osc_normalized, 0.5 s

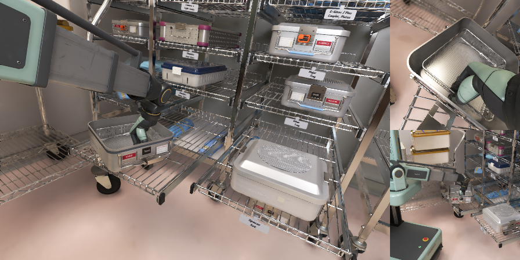R 370 480 28, 11 -35 -93, -47 80 -36, 2, tips 17 33 125, 21 50 126, 4 50 125, -12 46 120. Camera 326 -160 414, 31 86 -41, 95 -29 10

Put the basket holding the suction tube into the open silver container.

[-0.001, -0.003, 0.142, -0.005, 0.003, -0.003, 0.60, -0.010, -0.041, -0.003, -0.002, 0.102, -0.008, 0.000, 0.060, 0.006, 0.003, 0.065, 0.000]
